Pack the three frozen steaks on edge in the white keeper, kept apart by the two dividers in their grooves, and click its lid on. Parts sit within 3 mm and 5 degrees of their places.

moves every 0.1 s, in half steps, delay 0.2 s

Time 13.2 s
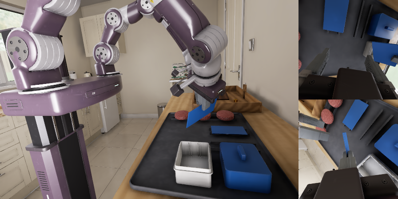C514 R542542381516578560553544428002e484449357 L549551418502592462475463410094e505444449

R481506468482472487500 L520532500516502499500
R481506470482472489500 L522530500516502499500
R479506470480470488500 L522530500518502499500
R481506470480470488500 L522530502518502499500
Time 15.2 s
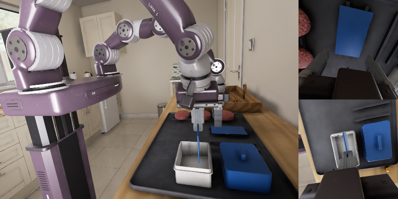C514 R530551360510595530596499471002e479445355 L566572418500600500471500404094e517468435

R496512499
R496510497
R497506495
R497504495
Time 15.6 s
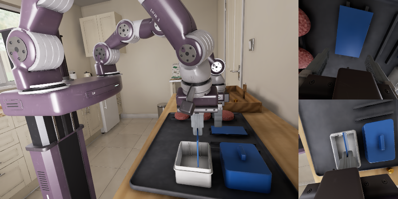C514 R530554360509595530596500471002e481447355 L566573418500600500471500404094e517468435

hold
hold
hold
R498498500496502499500 L496504499
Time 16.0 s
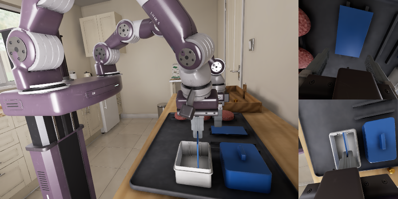C514 R530555359509595530596500471002e481448354 L566572418500600500471500404094e517468435

R500500502494502501500 L496510499
R501502504494500501500 L498514500
R501502506492500501500 L500516500
R499506506491500502500 L498522502
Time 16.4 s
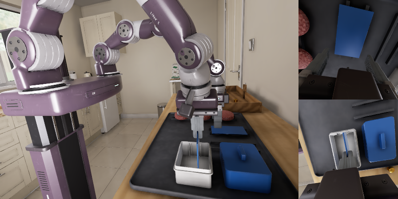C514 R530555360509596528595499470002e481448355 L565574418500600500471500404094e517469435

R499510506493500503500 L496526501
R499522504493500503500 L498524502500502500500
R497534504493500503500 L498520500
R498536502 L498516500500500500500
